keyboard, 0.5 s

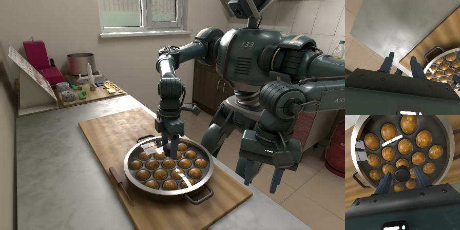R -4 403 558, 0 100 0, 43 0 -90, 60. L 210 350 354, 2 100 -1, -90 2 44, 44. Base. Camera 508, 1 45 89, 100 -2 0

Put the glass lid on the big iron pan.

R> a4 r69 w27
